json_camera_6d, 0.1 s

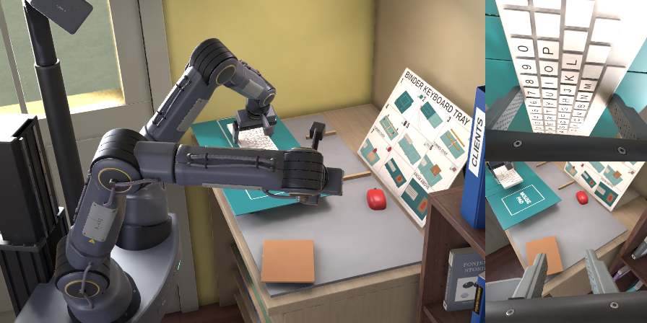R 151 47 1347, 23 13 96, 97 8 -24, 44. L 31 -78 2095, -9 54 84, -96 19 -22, 100. Base. Camera 1111, -6 -86 -51
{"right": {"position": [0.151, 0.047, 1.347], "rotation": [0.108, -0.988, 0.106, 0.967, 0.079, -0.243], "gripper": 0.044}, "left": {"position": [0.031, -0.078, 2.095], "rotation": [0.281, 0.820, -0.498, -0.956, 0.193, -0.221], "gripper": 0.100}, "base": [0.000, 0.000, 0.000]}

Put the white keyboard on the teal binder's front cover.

{"right": {"position": [0.151, 0.047, 1.347], "rotation": [0.108, -0.988, 0.107, 0.967, 0.080, -0.243], "gripper": 0.044}, "left": {"position": [0.023, -0.089, 2.120], "rotation": [0.280, 0.821, -0.498, -0.956, 0.193, -0.220], "gripper": 0.090}, "base": [0.000, 0.000, 0.000]}
